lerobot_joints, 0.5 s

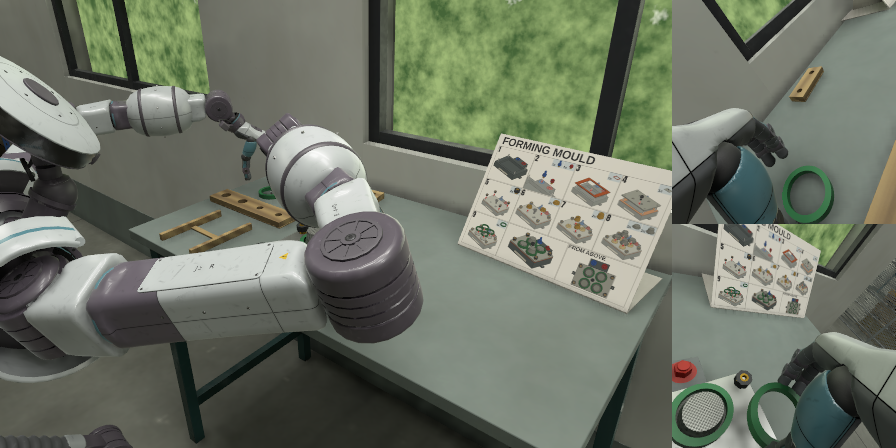R joints 149 56 -96 128 72 -107 109, 647 -246 1007, 2 0 -100, 72 -69 2, 72, tips 21 11 153, 34 104 155, 9 102 154. L joints 143 65 -104 92 94 -54 5, 837 404 935, 1 -1 -100, -93 38 -1, 91, tips 21 -2 153, 34 -114 155, 9 -114 155. Torso joints 278. Base. Camera 37 -964 1511, 56 70 -44, 78 -63 -3
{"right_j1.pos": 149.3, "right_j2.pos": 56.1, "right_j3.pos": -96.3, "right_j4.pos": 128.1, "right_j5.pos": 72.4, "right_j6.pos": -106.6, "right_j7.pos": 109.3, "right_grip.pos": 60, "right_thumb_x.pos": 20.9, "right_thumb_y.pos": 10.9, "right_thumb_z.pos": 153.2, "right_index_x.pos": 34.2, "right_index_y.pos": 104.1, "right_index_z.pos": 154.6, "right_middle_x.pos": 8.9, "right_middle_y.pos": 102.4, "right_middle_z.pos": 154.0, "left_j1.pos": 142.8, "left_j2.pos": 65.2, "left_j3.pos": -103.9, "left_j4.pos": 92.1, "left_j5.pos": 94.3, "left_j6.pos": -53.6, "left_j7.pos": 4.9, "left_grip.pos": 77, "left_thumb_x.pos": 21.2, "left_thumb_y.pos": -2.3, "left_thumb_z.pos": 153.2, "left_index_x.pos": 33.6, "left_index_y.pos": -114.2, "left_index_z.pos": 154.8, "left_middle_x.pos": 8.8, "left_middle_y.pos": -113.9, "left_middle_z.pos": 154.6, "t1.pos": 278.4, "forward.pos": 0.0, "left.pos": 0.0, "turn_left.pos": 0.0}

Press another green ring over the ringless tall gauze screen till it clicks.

{"right_j1.pos": 151.5, "right_j2.pos": 47.3, "right_j3.pos": -99.0, "right_j4.pos": 130.8, "right_j5.pos": 80.2, "right_j6.pos": -110.6, "right_j7.pos": 127.0, "right_grip.pos": 48, "right_thumb_x.pos": 24.2, "right_thumb_y.pos": 51.1, "right_thumb_z.pos": 146.2, "right_index_x.pos": 31.9, "right_index_y.pos": 82.0, "right_index_z.pos": 152.4, "right_middle_x.pos": 8.7, "right_middle_y.pos": 84.7, "right_middle_z.pos": 150.2, "left_j1.pos": 142.9, "left_j2.pos": 65.2, "left_j3.pos": -103.9, "left_j4.pos": 92.2, "left_j5.pos": 94.3, "left_j6.pos": -53.6, "left_j7.pos": 5.0, "left_grip.pos": 77, "left_thumb_x.pos": 21.3, "left_thumb_y.pos": -2.1, "left_thumb_z.pos": 153.2, "left_index_x.pos": 33.6, "left_index_y.pos": -114.4, "left_index_z.pos": 154.8, "left_middle_x.pos": 9.1, "left_middle_y.pos": -114.0, "left_middle_z.pos": 154.6, "t1.pos": 277.9, "forward.pos": 0.0, "left.pos": 0.0, "turn_left.pos": 0.0}
